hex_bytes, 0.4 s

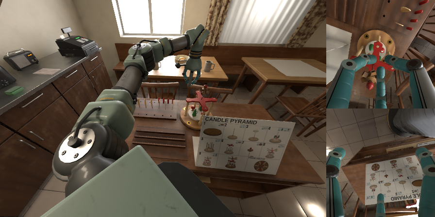R 416 277 18, 0 100 0, -67 0 74, 142, tips 0 -82 147, 71 41 147, -71 41 147. L 160 351 578, 0 100 -1, -71 0 71, 20, tips 0 18 146, 15 -9 146, -15 -9 146. Base. Head 48 44. Camera 667, 0 70 71, 100 0 0

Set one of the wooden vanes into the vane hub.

80380B7FD800800800000800800800800800800800800800A1EBE0A167C88305DEDC4800800800800800800800800800800800800800800
